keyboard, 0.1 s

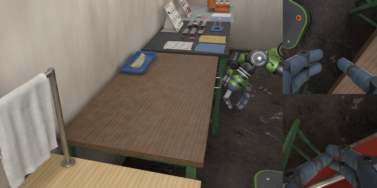R 578 844 1806, -33 94 10, -61 -13 -78, 0, tips 0 -4 144, 12 3 145, -12 2 146. L 412 621 1102, 0 100 0, -99 0 -14, 22, tips 0 20 145, 12 -19 146, -12 -19 147. Base. Camera 1585, -1 45 89, 100 3 0

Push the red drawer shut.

R> a2 w1
